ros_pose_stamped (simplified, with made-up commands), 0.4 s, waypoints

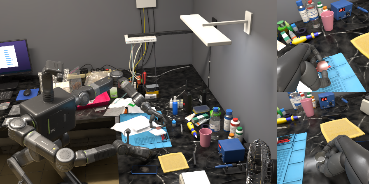R 548 287 767, -25 66 -71, 94 35 0, 11, tips 15 29 124, 16 65 125, 7 45 63, -10 43 56, -22 42 51. L 507 463 830, 30 -30 -91, -70 -71 0, 16, tips 17 -26 106, 17 -69 107, 6 -44 67, -10 -42 59, -21 -41 53. Camera 1544 -908 1939, -59 68 -44, 77 63 -5
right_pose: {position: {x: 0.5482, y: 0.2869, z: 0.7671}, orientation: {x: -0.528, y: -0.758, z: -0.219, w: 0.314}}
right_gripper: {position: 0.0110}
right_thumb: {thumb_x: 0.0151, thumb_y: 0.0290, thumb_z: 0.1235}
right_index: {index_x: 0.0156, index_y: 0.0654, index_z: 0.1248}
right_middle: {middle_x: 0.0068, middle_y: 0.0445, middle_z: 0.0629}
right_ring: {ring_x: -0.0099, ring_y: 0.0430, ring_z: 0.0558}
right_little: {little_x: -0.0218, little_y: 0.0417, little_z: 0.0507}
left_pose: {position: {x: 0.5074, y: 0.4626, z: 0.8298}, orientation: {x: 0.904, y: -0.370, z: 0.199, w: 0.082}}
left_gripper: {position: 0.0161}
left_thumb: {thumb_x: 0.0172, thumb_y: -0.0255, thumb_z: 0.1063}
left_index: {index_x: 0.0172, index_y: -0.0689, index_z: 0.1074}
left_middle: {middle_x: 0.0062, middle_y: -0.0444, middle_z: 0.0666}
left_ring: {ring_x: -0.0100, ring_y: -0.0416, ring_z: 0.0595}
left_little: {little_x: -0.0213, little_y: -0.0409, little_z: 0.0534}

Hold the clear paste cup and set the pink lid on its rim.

right_pose: {position: {x: 0.5482, y: 0.2871, z: 0.7668}, orientation: {x: -0.528, y: -0.758, z: -0.218, w: 0.314}}
right_gripper: {position: 0.0000}
right_thumb: {thumb_x: 0.0160, thumb_y: 0.0371, thumb_z: 0.1217}
right_index: {index_x: 0.0166, index_y: 0.0568, index_z: 0.1224}
right_middle: {middle_x: 0.0068, middle_y: 0.0446, middle_z: 0.0628}
right_ring: {ring_x: -0.0101, ring_y: 0.0433, ring_z: 0.0557}
right_little: {little_x: -0.0214, little_y: 0.0417, little_z: 0.0506}
left_pose: {position: {x: 0.5322, y: 0.3312, z: 0.8200}, orientation: {x: 0.809, y: -0.547, z: 0.179, w: 0.122}}
left_gripper: {position: 0.0011}
left_thumb: {thumb_x: 0.0173, thumb_y: -0.0286, thumb_z: 0.1053}
left_index: {index_x: 0.0176, index_y: -0.0659, index_z: 0.1064}
left_middle: {middle_x: 0.0063, middle_y: -0.0442, middle_z: 0.0663}
left_ring: {ring_x: -0.0101, ring_y: -0.0415, ring_z: 0.0597}
left_little: {little_x: -0.0214, little_y: -0.0412, little_z: 0.0530}
